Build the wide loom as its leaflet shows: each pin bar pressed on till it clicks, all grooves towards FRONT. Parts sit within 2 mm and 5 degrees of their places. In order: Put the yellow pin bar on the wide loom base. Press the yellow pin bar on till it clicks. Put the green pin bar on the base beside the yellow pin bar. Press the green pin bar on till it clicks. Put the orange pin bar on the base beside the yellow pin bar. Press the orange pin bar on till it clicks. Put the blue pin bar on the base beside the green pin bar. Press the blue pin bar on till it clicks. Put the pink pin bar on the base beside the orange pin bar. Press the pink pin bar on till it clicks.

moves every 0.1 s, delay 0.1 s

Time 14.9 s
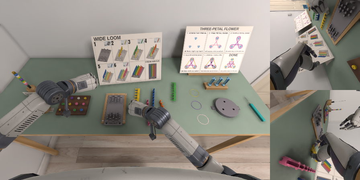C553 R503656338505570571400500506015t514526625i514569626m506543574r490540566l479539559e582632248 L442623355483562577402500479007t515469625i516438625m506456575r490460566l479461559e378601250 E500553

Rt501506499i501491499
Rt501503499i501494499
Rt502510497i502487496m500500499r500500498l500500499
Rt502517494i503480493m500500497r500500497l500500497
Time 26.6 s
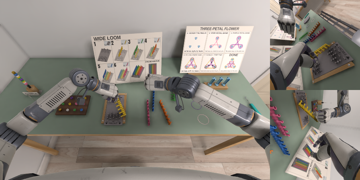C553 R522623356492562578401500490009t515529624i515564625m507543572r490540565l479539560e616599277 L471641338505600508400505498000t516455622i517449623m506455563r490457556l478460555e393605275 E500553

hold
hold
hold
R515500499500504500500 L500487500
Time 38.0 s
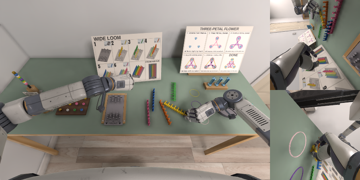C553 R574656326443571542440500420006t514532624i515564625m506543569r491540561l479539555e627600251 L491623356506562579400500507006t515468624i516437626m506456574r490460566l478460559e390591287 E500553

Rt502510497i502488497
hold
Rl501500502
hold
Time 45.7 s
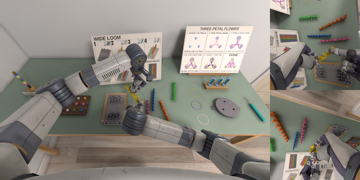C553 R507633329526528592462591483008t515531624i515565625m506543566r491540559l480535561e575624279 L500630347455586478427450454000t515463624i517446626m507456566r491460559l479459553e432588311 E500553

Rt499500500
Ri500503500l501499501 Lm500499498r499499499l500499498
Rt500499500i500503500
Ri499504500
Ri499504500 Lr500499499
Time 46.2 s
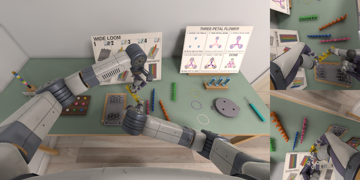C553 R507633329526528592462591483010t514531624i515568625m506543566r491540559l481534562e575624279 L500630347454586478427450454000t515463624i517446626m507455563r490459557l478458551e432588311 E500553

Ri499504500
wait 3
Lr500499499l501500501
hold
hold
Ll501500501
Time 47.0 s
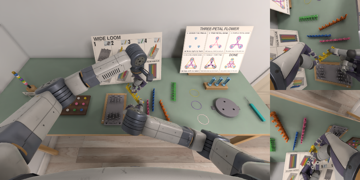C553 R507633329526528593462591483013t514531624i514574625m506543566r491540559l481533562e575624279 L500630347454586478427450454000t515463624i517446626m507455563r490457556l479458552e432588311 E500553

hold
Ll501500501
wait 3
R497498498
R494496496
R493495495
R493494494
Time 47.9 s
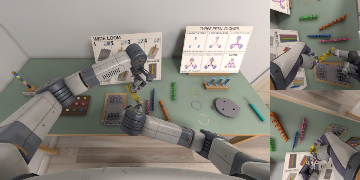C553 R506632329526528592462591483013t514531624i514574625m506543566r491540559l481533562e573624279 L500630347454586478427450454000t515463624i517446626m507455563r490457556l479458552e432588311 E500553

R493492486i502501500
R496489478
R514483480500500501500
R532479490500500503500i502501500 L499500499501501499500
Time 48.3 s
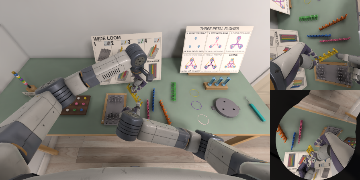C553 R503629323526528593462591483013t514531624i515574625m506543566r491540559l481533562e570625279 L500630347454586478427450454000t515463624i517446626m507455563r490457556l479458552e432588311 E500553

R536482506498502509500 L493501497502504496500
R528488519496504516500i502500500 L485502495502508492500
R516493525496505521500i502500500 L476503492503512487500
R508497526496505523500i502500500 L470504491504515484500
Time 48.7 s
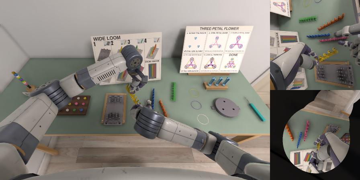C553 R515622324524534591450585482014t514531624i517575626m506543566r491540559l481533562e581623276 L497631346458589483422455457000t515463624i517446626m507455563r490457556l479458552e426590309 E500553

R506499526496505523500i502500500 L468505489505517483500
R506500527496505523500i502500500e512502485 L469506489505517483500
R505501527496505524500 L469506489504517483500
R504501527496505524500 L468506490504516483500
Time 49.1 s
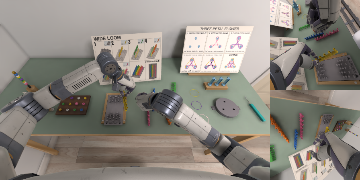C553 R519622335517547587424562481014t514531624i520575626m506543566r491540559l481533562e589623271 L486633342478598497406478475000t515463624i517446626m507455563r490457556l479458552e406595297 E500553

R505501527496505523500 L469507491504515484500
R506501527496505523500 L472510492504514485500e471499470
R506501527496505523500 L481514494503511490500
R505501525496505523500e498504491 L490516497501506495500
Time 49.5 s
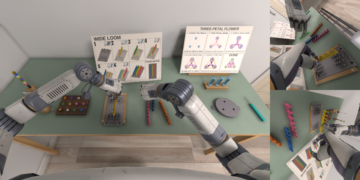C553 R520623346506557582406531485013t514531624i521575626m506543566r491540559l481533562e592624266 L474636338502600506400502497000t515463624i517446626m507455563r490457556l479458552e390596283 E500553

R505501522497504520500e496505493 L497511499
R504501518498503515500
R502500510499502508500 L500500500500500500500
L500500500
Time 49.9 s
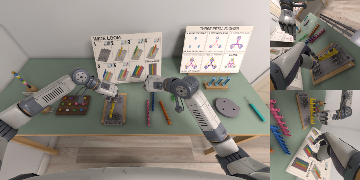C553 R521623356493562579401503490013t514531624i521575626m506543566r491540559l481533562e591625264 L472640338507600507400507502000t515463624i517446626m507455563r490457556l479458552e388597279 E500553

hold
hold
L500502500499495500500
L500504500498491499500
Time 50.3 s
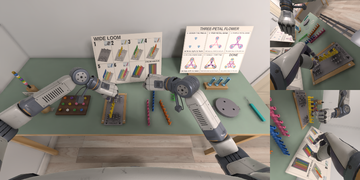C553 R521623356493562578400500490013t514531624i521575626m506543566r491540559l481533562e591625264 L472640338507600507400507502000t515463624i517446626m507455563r490457556l479458552e389597280 E500553

L500507500498492499500
L500510500499494500500
L500513500
L500513500500499500500
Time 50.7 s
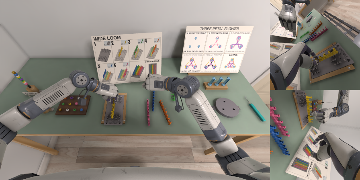C553 R521623356493562579400500490013t514531624i521575626m506543566r491540559l481533562e591625264 L472643338507600505401508491000t515463624i517446626m507455563r490457556l479458552e388598278 E500553

L500508500
hold
L500500500
hold
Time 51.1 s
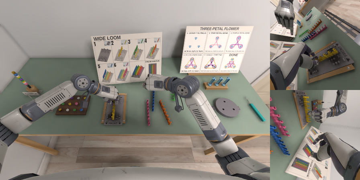C553 R521623356493562579400500490013t514531624i521575626m506543566r491540559l481533562e591625263 L472647338507600505401508490000t515463624i517446626m507455563r490457556l479458552e388599277 E500553

hold
L500501500
L500503500
L500505500
L500504500
L500502500
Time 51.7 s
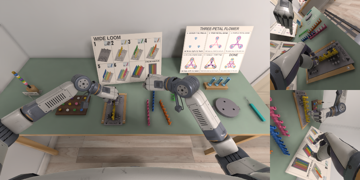C553 R521623356493562579400500490013t514531624i521575626m506543566r491540559l481533562e591625264 L472648338507600505401508490000t515463624i517446626m507455563r490457556l479458552e389600277 E500553

hold
hold
Lt501494498i501507498l500500501
Lt500498499i500502499
Lt500501500i500499500l501500500
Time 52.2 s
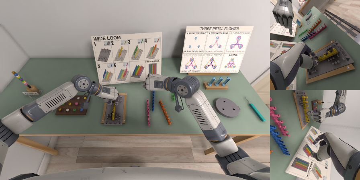C553 R521623356493562579400500490013t514531624i521575626m506543566r491540559l481533562e591625264 L472648338507600505401508490000t515463624i517446626m507455563r490457556l479458552e389600276 E500553

Lt500503500i500497500l501500500
Lt500505500i500495500
hold
Lt500502500i499495500m500500501r500500501
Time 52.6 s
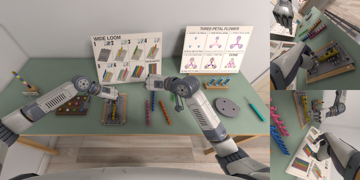C553 R521623356493562579400500490013t514531624i521575626m506543566r491540559l481533562e591625263 L472648338507600505401508490003t515467624i517442626m507455563r490457556l479458552e389600276 E500553

Lt500499500m500501505r500503503l500501502
Li499499499m500501504r500502506l501503503
Lm500501507r500501504l501502504
Lm500500504r500500503l500501502
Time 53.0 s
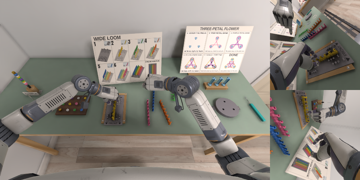C553 R521623356493562579400500490013t514531624i521575626m506543566r491540559l481533562e591625263 L472648338507600505401508490005t515467624i516439626m507456567r490460560l479460555e389600276 E500553

Lm500499504r499499504l500500502
Lm500500502l500500502
L500499500m500500502
L500494500m500500502r500500502l500500502
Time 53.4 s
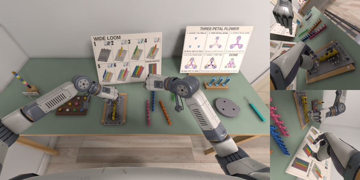C553 R521623356493562578400500490013t514531624i521575626m506543566r491540559l481533562e591625263 L472648338507600505401508490004t515467624i516439625m507456572r490459564l479460558e389600276 E500553

L500489500500500501500
L499489500500501505500m499500502
L498493500500503510500r500501501
L497496500501504513500
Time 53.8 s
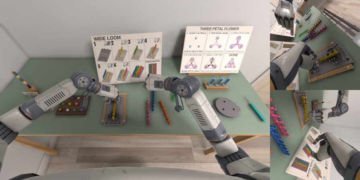C553 R521623356493561579400500490013t514531624i521575626m506543566r491540559l481533562e591625264 L471645338502600505400503491004t515467624i516439625m506456574r490459565l478460559e389598278 E500553

L497498500501505515500
L497499500500504514500
L497499500500503511500
L498499500500502507500
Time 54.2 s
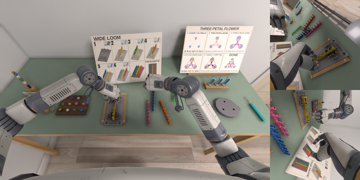C553 R521623356493562579400500490013t514531624i521575626m506543566r491540559l481533562e591626263 L469644338483598506401483497004t515467624i516439625m506456574r490460566l479460559e391596284 E500553

hold
L500500500500500500500
hold
hold
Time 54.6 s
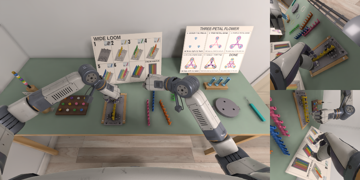C553 R521623356493562579400500490013t514531624i521575626m506543566r491540559l481533562e591625264 L468643338479598507402479499004t515467624i516439625m506456574r490460566l479460559e392595286 E500553

L501504500
L502509500
L503510500
L503509500
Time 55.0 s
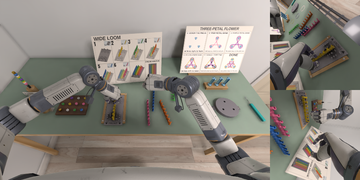C553 R521623356493562579400500490013t514531624i521575626m506543566r491540559l481533562e591625264 L469645338479598507402480499003t515467624i516441624m506456574r490460566l479460559e393596286 E500553

L503511500
R500501501 L502513499i498494502
L500512499i498490504
Li497486505
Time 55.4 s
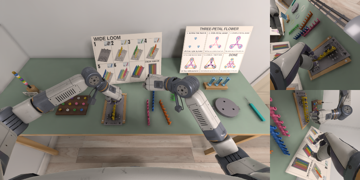C553 R521623357493561579400500490013t514531624i521575626m506543566r491540559l481533562e591626264 L471647338480598507402480498000t515467624i517449622m506456574r490460566l479460559e394597287 E500553

Li497483505
Li496481505
R501501501t501488501i495500500m500500508r499500506l499504497 L497509499t500501500i496478505
R511505499499502500500 L494501499i496476505
R523509496497505500500r499501505 L492490500500500501500i495474505
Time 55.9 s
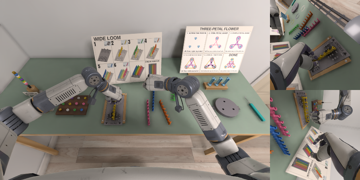C553 R522623356493561579400500491019t515525624i518575626m506543570r490540562l480536561e591626264 L471646338480598507402480498000t515467624i517447623m506456574r490460566l479460559e394597287 E500553

R535513493496508501500t500496500i498500500r500500502l499502499 L494477503504501499500i496476504
R542515491496510501500r500500502l500501500e517498471 L498467506509502497500i497483502
R546516489496511500500l500501500e516497469 L499470508515503496500i501508499
R546517489496511500500e516495470 L499478511520504495500i502515498
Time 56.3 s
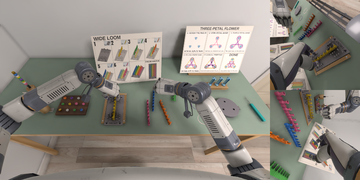C553 R538629353502566575400499503025t515519625i515575626m506543574r490540566l479538559e598625254 L469636340482597516402482499014t515468624i513422628m506456574r490460566l479460559e390593285 E500553

R544518491496511500500e516494472 L498485513522505494500i502515498
R541520492496510500500e513495474 L498488514523505494500
R530525494497507500500e506497479 L498489514523505494500
R518530496498504499500 L499489514523505493500
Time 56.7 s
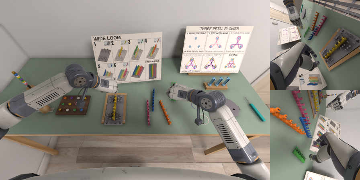C553 R556637349512570570402500517025t515519625i515575626m506543574r490540566l479538559e605623242 L468630346492588547401490501006t515468624i515438626m506456574r490460566l479460559e385592279 E500553

R507529498 L499490514522505493500
R501523499500501500500 L498491514521504494500
R500513500 L498492512518503495500
R500505500 L499494509515503496500
